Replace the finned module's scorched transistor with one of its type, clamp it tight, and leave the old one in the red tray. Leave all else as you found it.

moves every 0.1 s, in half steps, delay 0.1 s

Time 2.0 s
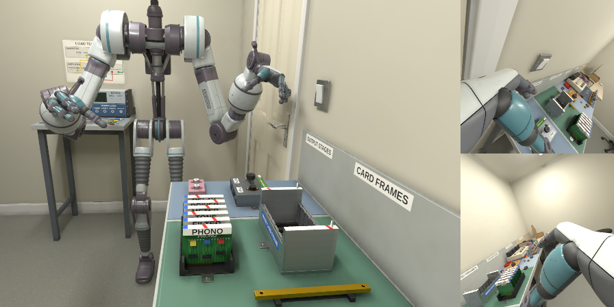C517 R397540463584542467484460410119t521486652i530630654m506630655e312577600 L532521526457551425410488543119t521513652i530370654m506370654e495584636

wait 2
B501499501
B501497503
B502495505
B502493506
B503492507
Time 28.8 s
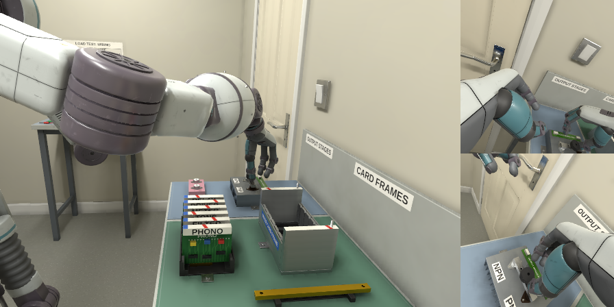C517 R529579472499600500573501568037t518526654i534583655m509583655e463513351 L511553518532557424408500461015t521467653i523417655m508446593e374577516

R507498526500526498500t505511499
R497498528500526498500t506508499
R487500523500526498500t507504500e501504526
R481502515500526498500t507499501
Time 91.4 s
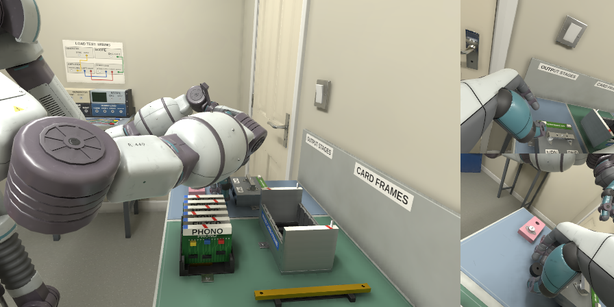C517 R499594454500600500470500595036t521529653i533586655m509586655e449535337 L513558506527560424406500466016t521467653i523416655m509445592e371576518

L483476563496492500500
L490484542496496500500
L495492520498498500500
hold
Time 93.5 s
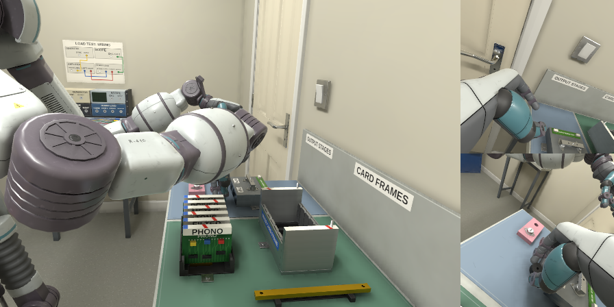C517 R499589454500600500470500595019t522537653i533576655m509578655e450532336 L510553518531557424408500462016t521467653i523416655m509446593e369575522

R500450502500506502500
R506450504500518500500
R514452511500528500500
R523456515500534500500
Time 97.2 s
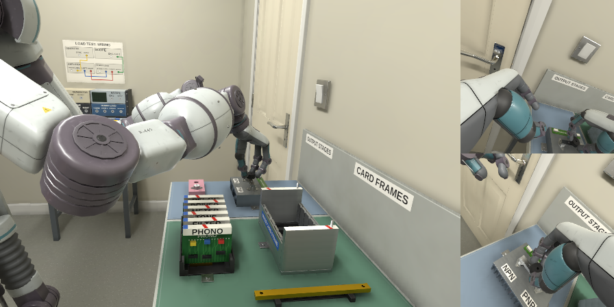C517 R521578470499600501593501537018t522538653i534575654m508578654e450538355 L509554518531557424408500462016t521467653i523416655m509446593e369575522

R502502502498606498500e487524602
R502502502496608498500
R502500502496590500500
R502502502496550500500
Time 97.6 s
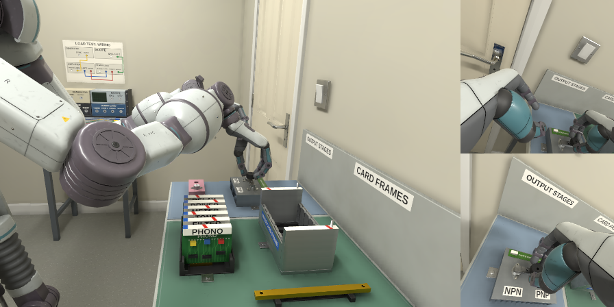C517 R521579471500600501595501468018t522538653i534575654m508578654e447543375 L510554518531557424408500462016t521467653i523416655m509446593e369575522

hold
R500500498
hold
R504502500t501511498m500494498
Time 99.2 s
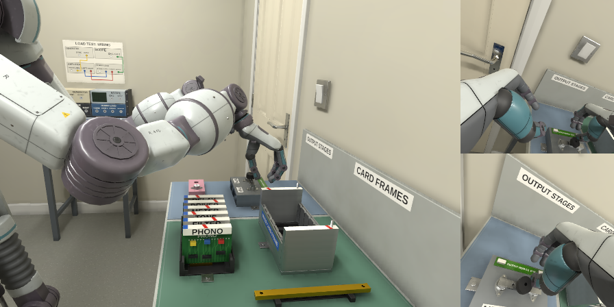C517 R530579465500600499600500492024t517537651i534580654m508583654e450540365 L510554518531557424407500462016t521467653i523416655m509446593e369575522

R471502525502482500500t501490502
R479500533502480502500t504492502e502496500
R490500540500482502500t507496501e508488510
R506496540500482500500t509500501
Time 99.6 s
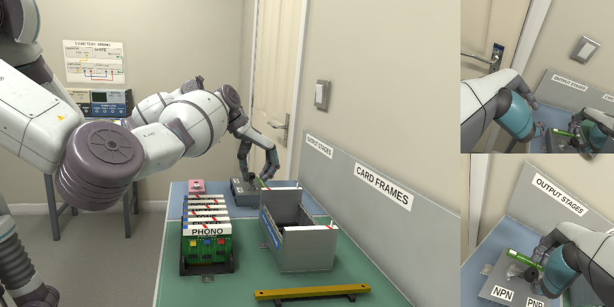C517 R525579470500600499600500505038t514523653i534580654m508583654e450540365 L510554518531557424408500462016t521467653i523416655m509446593e369575522

R516500535502482500500t510506500
R529498523502482500500t508510500
R534498508502482500500t504513499
R532498495500482500500t501513498
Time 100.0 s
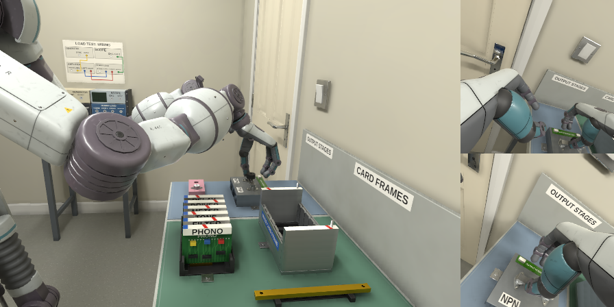C517 R529579476500600500598500518035t527526654i534580654m508583654e452537368 L509554518531557424408500462016t521467653i523416655m509446593e369575522

R525500481500482500500t497511498
R515500473502482498500t495507499
R499502470502482498500t493501500
R485502473502482500500t494497500
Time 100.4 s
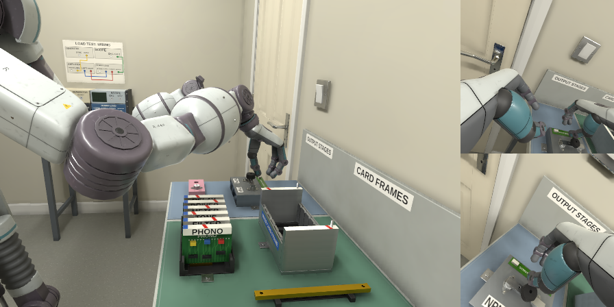C517 R532579472501600500596500529020t525541652i534580654m508583654e452536362 L510554518531557424407500462016t521467653i523416655m509446593e369575522

R475502483500482502500t495493501
R468502495500482500500t497490502
R464502510500480500500t499487503
R465502522502480500500t502487503
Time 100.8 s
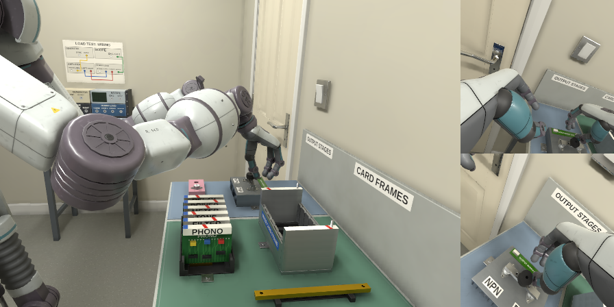C517 R528579469501600499591500541022t514539651i534580654m508583654e451537356 L510554518531557424407500462016t521467653i523416655m509446593e369575522

R473500533502482502500t507488503
R484498541500482502500t511493502e507490518
R500498544500482500500t513501501e513484525
R516498537502482500500t511507499
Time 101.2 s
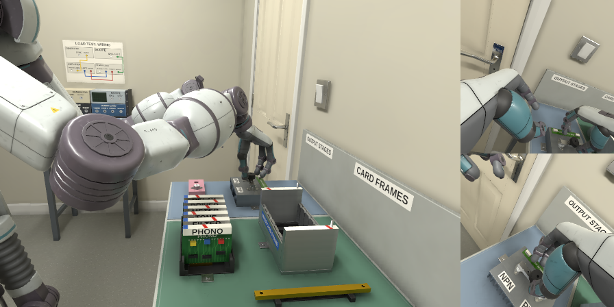C517 R524579476500600499585500553042t521519655i534580654m508583654e452536359 L509553518531557424408500462016t521467653i523416655m509446593e369575522

R525502523502484500500t506512498
R532498507502482500500t501512498
R528498493500482500500t498509499
R523498481500482500500t495506499
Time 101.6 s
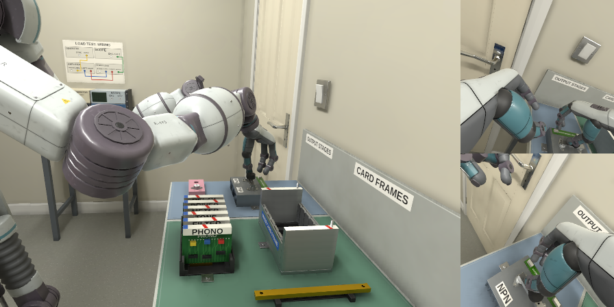C517 R529579479500600499578500562027t530534652i534580654m508583654e454533361 L510554518531557424408500462016t521467653i523416655m509446593e369575522

R511500472502482500500t493502500
R501500468502482500500t492498500
R487502471500482500500t492494501
R475504477500482500500t494489502
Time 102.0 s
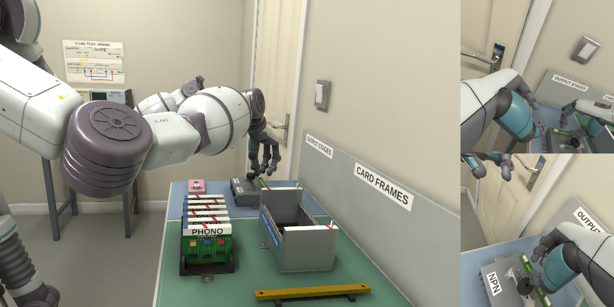C517 R530579474500600500570500571017t521544650i534580654m508583654e455532356 L510554518531557424408500462016t521467653i523416655m509446593e369575522

R457504480500480500500t497486503
R445502484502482500500t501484504
R454500492502488500500t506487503
R478498499t506494501
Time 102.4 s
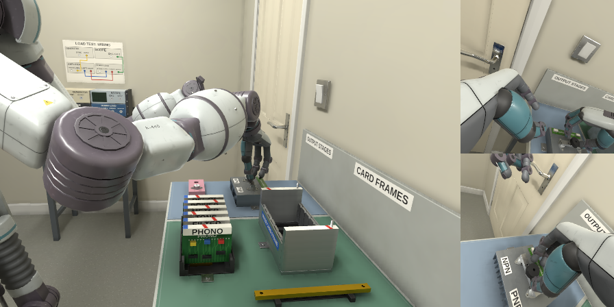C517 R521579470501600500561499579034t519527654i534580654m508583654e453534349 L509554518531557424407500462016t521467653i523416655m509446593e369575522

Rt503503500i500503500
Rt502506499
R502502500500500502500
Rt500503500m501500500
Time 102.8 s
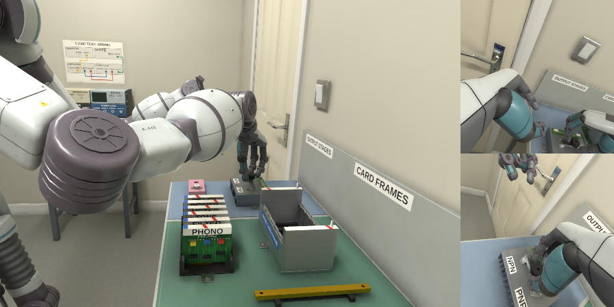C517 R521580471500600500561500579031t521532653i534583654m508583654e453534349 L510554518531557424408500462016t521467653i523416655m509446593e369575522

hold
hold
R501500522500490500500e509488516
R504500542500482500500
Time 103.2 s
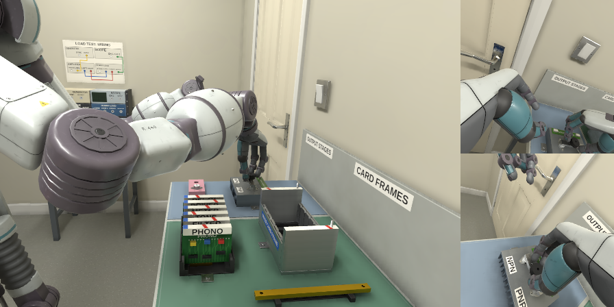C517 R521579473500600500558500581033t521529654i534583654m509583654e453533350 L510554518531557424408500462016t521467653i523416655m509446593e369575522

R506498548500478500500
R506500542500478500500t501507499
R517500531500478498500t499512498
R525500521500478498500t496514497
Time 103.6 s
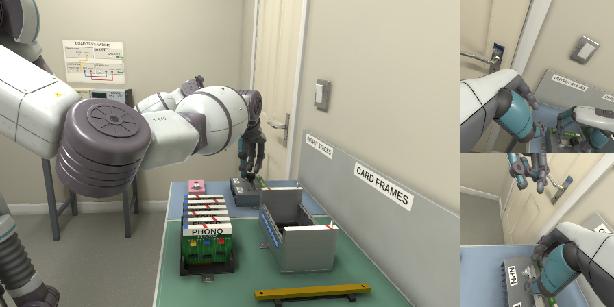C517 R522579481500600500545500589032t527530654i534583654m509583654e456530358 L509554518531557424408500462016t521467653i523416655m509446593e369575522

R530502505500478500500t495510498
R530502491502476500500t492507498
R521502479502476500500t494502499
R509502472500478500500t497499500
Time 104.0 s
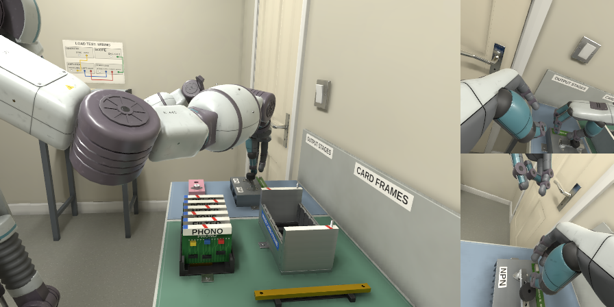C517 R527579480500600500532500595023t520540651i534583654m509583654e457528361 L510554518531557424408500462016t521467653i523416655m509446593e369575522

R495500472500478500500t500495501
R485500473500478500500t502492502
R473504479500478502500t503491502
R464504488500478502500t505490503
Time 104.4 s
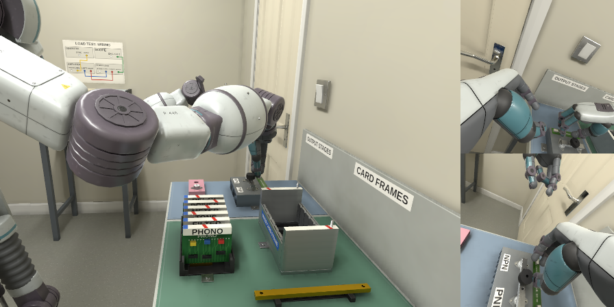C517 R526579475501600500517500599025t514538651i534583654m509583654e457528358 L510554518531557424408500462016t521467653i523416655m509446593e369575522

R456502500500478502500t509491503
R457502514500478500500t512497502
R467500527500478500500t512503501
R480500535500478500500t508508500
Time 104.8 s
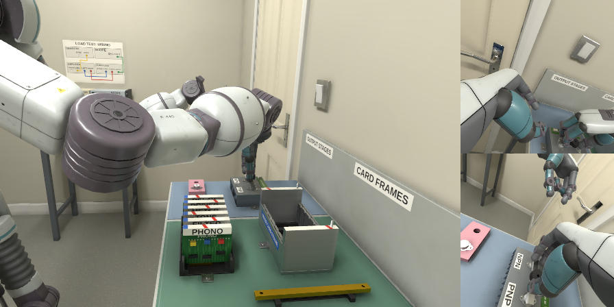C517 R518579475501600500502500600040t523523655i534583654m509583654e456529358 L510554518531557424407500462016t521467653i523416655m509446593e369575522

R494498536500478502500t504510499
R507498532500478502500t499511498
R519498521500478500500t496509498
R526500509500478500500t493506498
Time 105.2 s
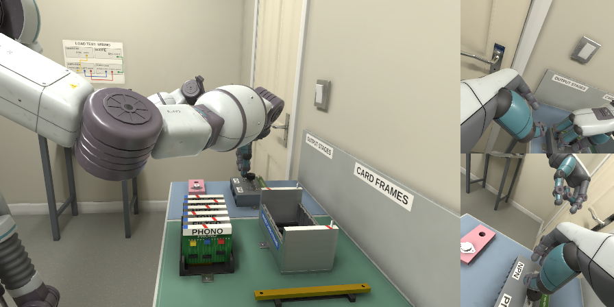C517 R518579481500600500486500599027t529536653i534583654m509583654e458527367 L509554518531557424408500462016t521467653i523416655m509446593e369575522

R526502493500478500500t493501499e510476534
R523502481500478500500t493497500
R513502473500478500500t494494501
R504506466498478500500t496491502
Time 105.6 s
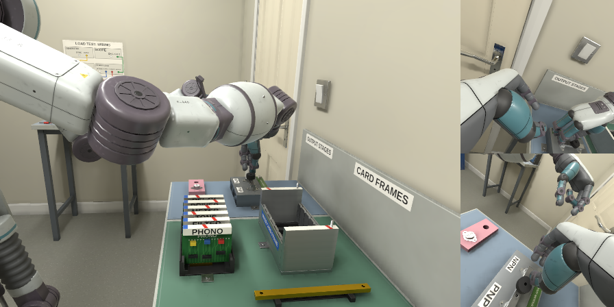C517 R522579479500600501471499596020t520543650i534583654m509583654e459523372 L510554518531557424408500462016t521467653i523416655m509446593e369575522

R490504464498478500500t499488503
R480504465498478500500t503486504
R467504475500478502500t508485504
R458506488500478502500t514491503
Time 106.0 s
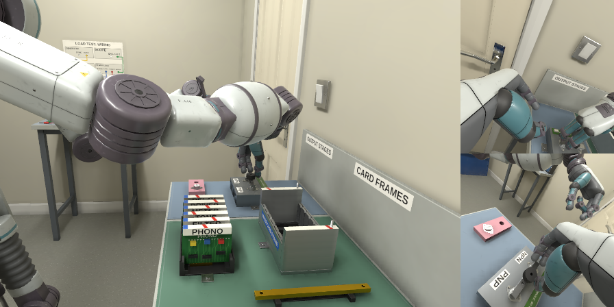C517 R520579473501600501456500590036t512527653i534583654m509583654e460523370 L510554518531557424407500462016t521467653i523416655m509446593e369575522

R460502504500478502500t514500501
R465498514498478500500t510505500
R468500507498478500500t505508499
R472502489498478502500t501508499
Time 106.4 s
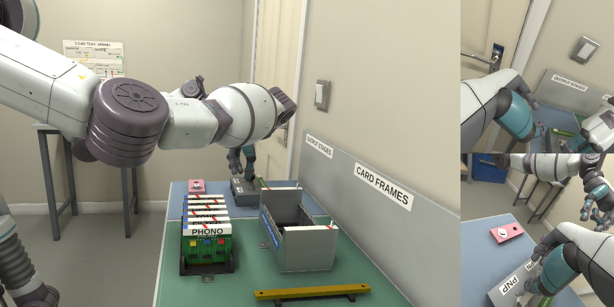C517 R513579474501600500443500582036t527527654i534583654m509583654e459524371 L510554518531557424408500462016t521467653i523416655m509446593e369575522

R502502466500478502500t497506499
R534500459500478502500t495503499
R555500480500478500500t495502499
R554500508498480500500
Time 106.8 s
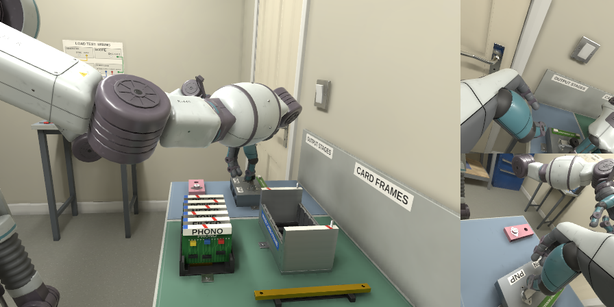C517 R517580468500600501431499572030t523533653i534583654m509583654e460521374 L510553518531557424408500462016t521467653i523416655m509446593e369575522

R533500517498486500500
R514500511
hold
R500498496
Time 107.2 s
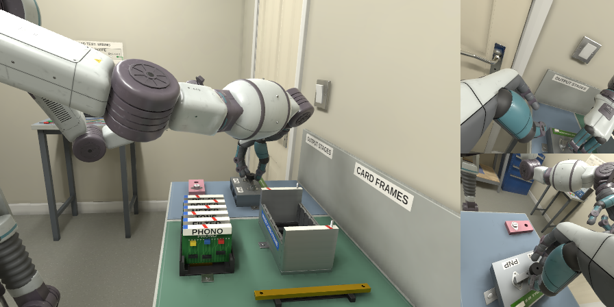C517 R521580470500600500426499568030t522533653i534583654m509583654e461516384 L510554519531557424408500462016t521467653i523416655m509446593e369575522

hold
Re506488492
Re511478488
Re515470489
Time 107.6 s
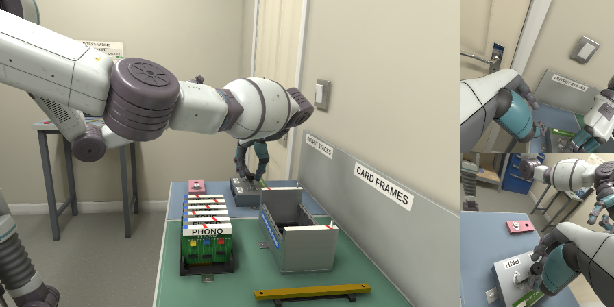C517 R521580470500600500426500568030t522533653i534583654m509583654e462514382 L510554518531557424408500462016t521467653i523416655m509446593e369575522

Re512468491
Re512468493
R500502498e510468492
Re508474496
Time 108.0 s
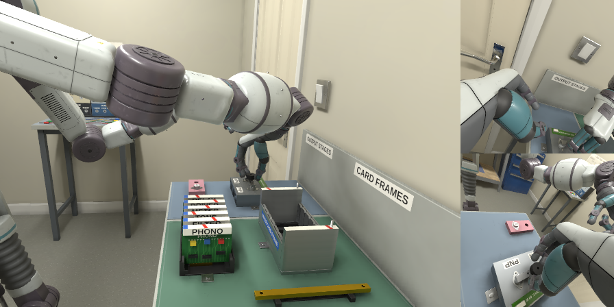C517 R521580470500600500426500568030t522533653i534583654m509583654e465508381 L510554518531557424408500462016t521467653i523416655m509446593e369575522

hold
hold
hold
hold
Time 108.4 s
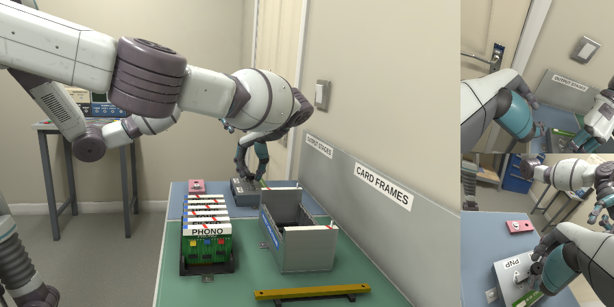C517 R521580470500600500426500568030t522533653i534583654m509583654e465506381 L510554518531557424408500462016t521467653i523416655m509446593e369575522

R500498500500502500500t500499500
R500498498500504500500t500503500i499497500m500496500
R500498498i499496500m500495500
R500498498500502500500t500504500i500496500m500495500
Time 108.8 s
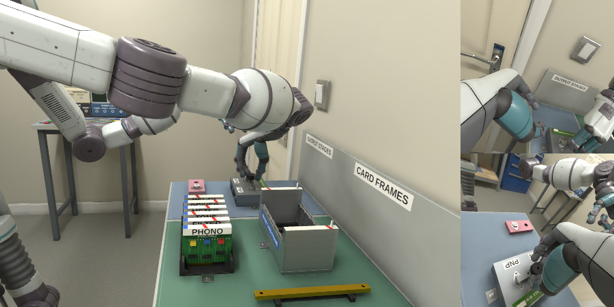C517 R521579470500600500428500569026t522535653i533580654m509581655e466506379 L510554518531557424408500462016t521467653i523416655m509446593e369575522

R500498500500502500500t500503500i500496500m500500499
R500500498500504500500t500503500i500496500m500501499
R500500498t500503500i500501500
R500500498500506500500t500499500i500499500m500499500
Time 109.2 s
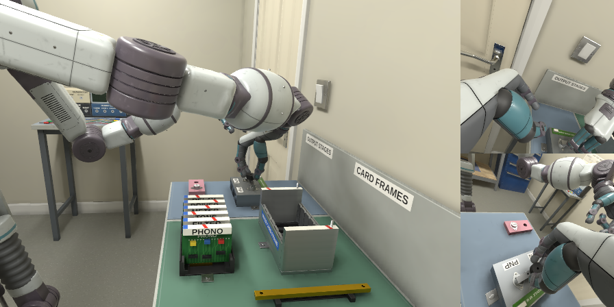C517 R521579470500600500429500570022t522538653i534578655m509582654e466506378 L510554518531557424408500462016t521467653i523416655m509446593e369575522

R500500500500530500500t501509497i499494498m499494498
R500500500498554500500t502518494i498489497m499490496e502508418
R500500498500568500500t501516495i499492497m499492497
R500498498502572498500t502518495i499491497m500491497e498500404
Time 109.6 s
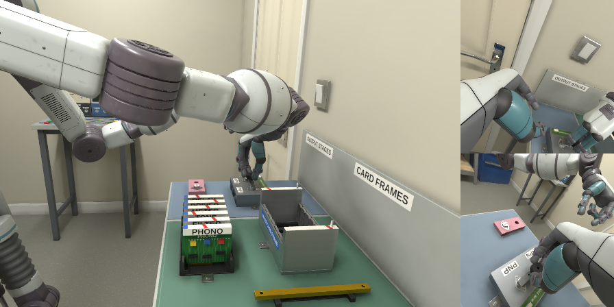C517 R521579470500600499453501588018t521540652i534577654m509580654e466507366 L510554518531557424407500462016t521467653i523416655m509446593e369575522

R500498498502574498500t503520494i498489497m500490497
R502498498502572500500t504523492i498488496m499488496
R502500500502572500500t504525491i497486496m499486495e499476434
R502500500502570498500i497486495
